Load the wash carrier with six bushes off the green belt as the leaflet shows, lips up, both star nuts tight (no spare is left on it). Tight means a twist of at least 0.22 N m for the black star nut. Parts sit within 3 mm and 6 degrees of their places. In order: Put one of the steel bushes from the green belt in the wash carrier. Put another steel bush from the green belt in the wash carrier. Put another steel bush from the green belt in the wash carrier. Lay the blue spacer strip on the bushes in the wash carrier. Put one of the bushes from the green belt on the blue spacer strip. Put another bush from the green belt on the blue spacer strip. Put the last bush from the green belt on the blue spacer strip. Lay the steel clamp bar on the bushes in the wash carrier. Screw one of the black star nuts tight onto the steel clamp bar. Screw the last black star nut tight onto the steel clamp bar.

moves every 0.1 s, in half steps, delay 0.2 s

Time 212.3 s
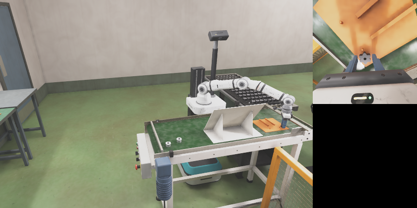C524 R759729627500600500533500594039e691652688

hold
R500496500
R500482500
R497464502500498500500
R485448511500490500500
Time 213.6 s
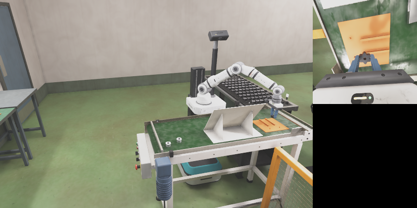C524 R741712640500600500486500599032e676617701

R416472554501436502500
R415478553501436502500
R414484551501436502500
R411488548498436501500
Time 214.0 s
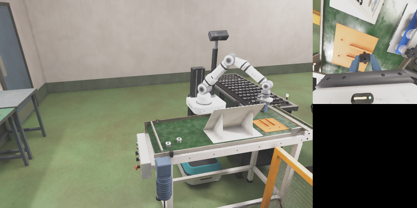C524 R724705652500600500441500581032e662602711

R409492545498436501500
R408494543501436502500
R406498542501436502500
R404500541501436502500
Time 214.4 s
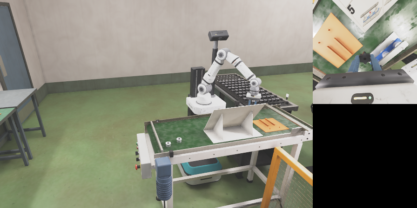C524 R702702664500600499408500538032e649592722

R406500542500436503500
R419504535500444503500
R434510529501454502500
R462514516500474500500
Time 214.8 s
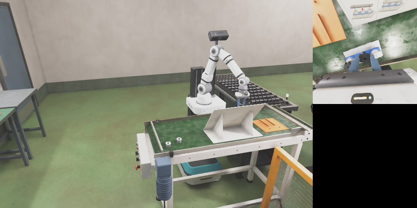C524 R681701674500600500400500490032e636586732

R489516505
R500512500
hold
hold
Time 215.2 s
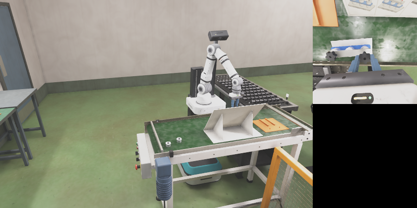C524 R672704678500600500405500469032e632585736

hold
hold
hold
hold
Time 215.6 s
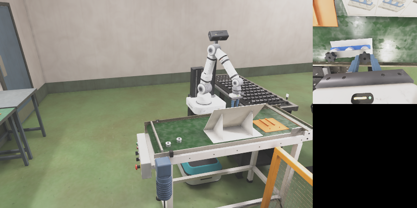C524 R672705678500600500405500470032e632585735

R501502502
R503506500
R502510499
R500510500
R500508500
R500508500
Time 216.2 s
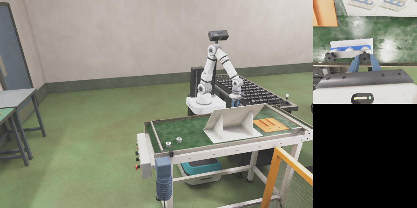C524 R673706678500600500405500470032e633585734

R500508500
R500508500
R500508500
R500506500
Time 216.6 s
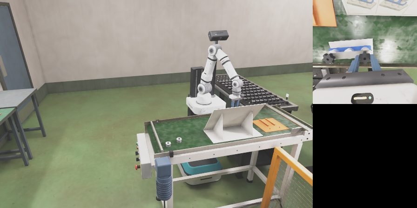C524 R672708678500600500405500470032e634585733

R500506500
R500506500
hold
R502502499
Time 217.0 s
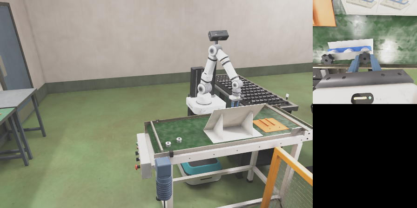C524 R672710678500600500405500470032e634586732

hold
hold
R502500499500524500506
R502500499500552500500
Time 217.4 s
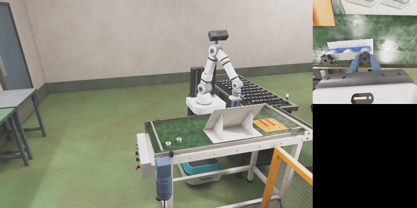C524 R672710678500600500405500470032e635586732

R502500499500576500500
R502500499500594500500
R502500499499604498500
R502500499499606498500
